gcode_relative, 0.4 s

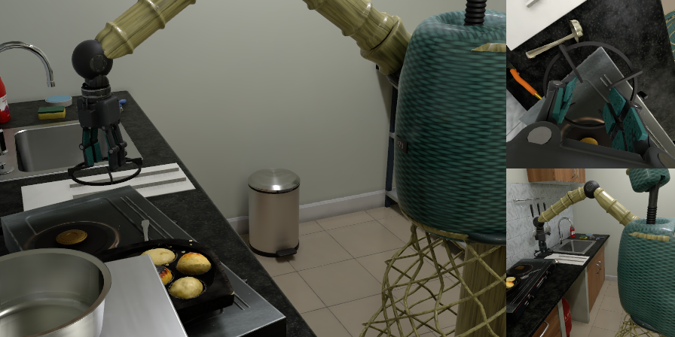R 886 -103 205, -1 0 -100, -81 59 1, 55. Base. Camera 825 1290 740, -19 -90 -39, -98 21 -1

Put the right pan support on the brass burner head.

G91 G1 X34.6 Y88.6 Z-5.8 A0.0 B0.0 C0.0 S42.2
